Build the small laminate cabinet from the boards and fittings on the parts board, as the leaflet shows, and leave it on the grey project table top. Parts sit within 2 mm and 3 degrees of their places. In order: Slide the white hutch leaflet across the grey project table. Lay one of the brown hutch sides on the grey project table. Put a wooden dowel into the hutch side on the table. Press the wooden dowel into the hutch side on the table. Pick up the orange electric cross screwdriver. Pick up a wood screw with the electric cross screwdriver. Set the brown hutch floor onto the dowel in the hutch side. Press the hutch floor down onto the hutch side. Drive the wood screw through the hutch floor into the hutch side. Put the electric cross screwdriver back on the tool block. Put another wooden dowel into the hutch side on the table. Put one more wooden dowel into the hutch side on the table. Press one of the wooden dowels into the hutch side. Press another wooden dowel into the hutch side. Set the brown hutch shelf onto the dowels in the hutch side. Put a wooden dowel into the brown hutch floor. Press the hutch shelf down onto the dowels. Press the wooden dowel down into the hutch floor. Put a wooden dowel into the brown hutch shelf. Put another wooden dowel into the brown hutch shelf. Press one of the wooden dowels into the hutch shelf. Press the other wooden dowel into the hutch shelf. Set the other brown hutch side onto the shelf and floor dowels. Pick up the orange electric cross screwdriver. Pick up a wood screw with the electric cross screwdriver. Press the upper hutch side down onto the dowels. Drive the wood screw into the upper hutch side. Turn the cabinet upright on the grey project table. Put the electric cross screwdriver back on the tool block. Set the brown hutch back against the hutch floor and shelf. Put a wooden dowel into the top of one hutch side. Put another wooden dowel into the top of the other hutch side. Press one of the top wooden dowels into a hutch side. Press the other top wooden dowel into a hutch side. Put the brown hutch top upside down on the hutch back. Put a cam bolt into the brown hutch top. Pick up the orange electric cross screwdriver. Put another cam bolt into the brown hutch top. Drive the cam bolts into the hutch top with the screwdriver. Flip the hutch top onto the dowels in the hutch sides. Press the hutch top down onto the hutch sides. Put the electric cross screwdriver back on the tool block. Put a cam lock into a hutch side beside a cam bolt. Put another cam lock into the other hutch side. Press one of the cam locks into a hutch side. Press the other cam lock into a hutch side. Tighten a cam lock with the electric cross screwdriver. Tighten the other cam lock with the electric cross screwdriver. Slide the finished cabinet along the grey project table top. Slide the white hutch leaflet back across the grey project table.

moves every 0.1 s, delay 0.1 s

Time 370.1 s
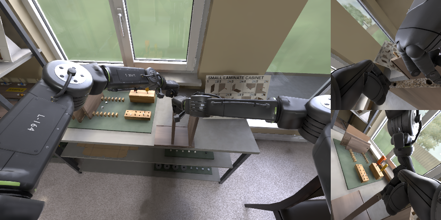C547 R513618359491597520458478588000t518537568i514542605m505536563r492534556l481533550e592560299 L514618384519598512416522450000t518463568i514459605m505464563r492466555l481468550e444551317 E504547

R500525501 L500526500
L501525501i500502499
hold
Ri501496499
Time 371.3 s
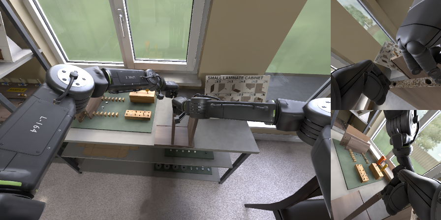C547 R513619360490597522458476588000t518537568i514543605m505536563r492534556l481533550e593562300 L514619386520597513417523450000t518463568i514459605m505464563r492466555l481468550e445553318 E504547

R499493503i501493497 L501494501
R500484502i501493497 L501484500
R500478500i501493497 L500478498
R499477495i500499500 L500476495i499500500
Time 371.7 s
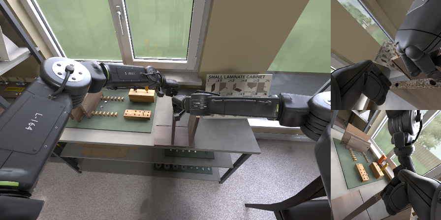C548 R513616357491598518458480588000t518537568i515536603m505536563r492534556l481533550e592557295 L514616382518598510416520450000t518463568i515462604m505464563r492466555l481468550e444548313 E504547

R499483494i500502501 L499482493i499499500
R499491496i499504502 L499491496i500498501
R500497500i499504502
L500500501
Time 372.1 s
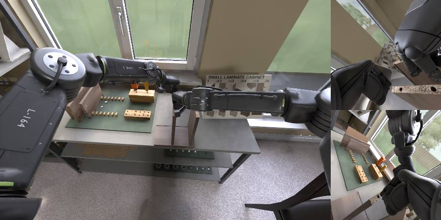C547 R513611357491598519458479588000t518537568i515538604m505536563r492534556l481533550e593554297 L514611382518598511416521450000t518463568i515461604m505464563r492466555l481468550e443543315 E504547

hold
hold
hold
hold
